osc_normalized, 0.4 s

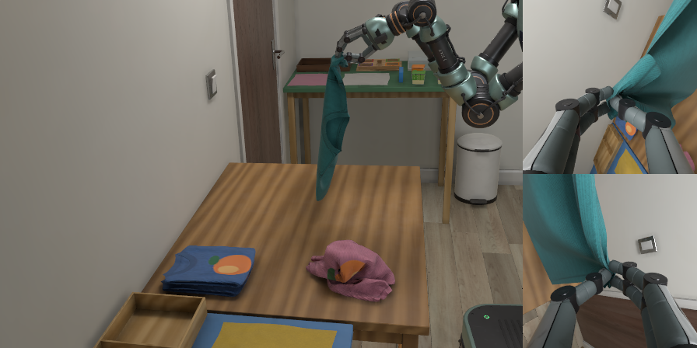R 657 -154 424, 82 17 -54, 57 -25 78, 0, tips 0 -7 146, 12 6 147, -12 7 147. L 658 150 505, 87 -14 -47, -49 -25 -83, 0, tips 0 8 145, 12 -3 147, -12 -5 147. Base. Camera 640 1779 861, 15 -91 -39, -99 -13 -7

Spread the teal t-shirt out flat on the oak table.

[0.005, 0.000, -0.003, 0.000, 0.000, 0.000, 0.99, 0.000, 0.000, 0.000, 0.000, 0.000, 0.000, 0.000, 0.000, 0.000, 0.006, 0.000, -0.003, 0.000, 0.000, 0.000, 1.00, 0.000, 0.000, 0.000, 0.000, 0.000, 0.000, 0.000, 0.000, 0.000, -0.018, 0.000, 0.000]
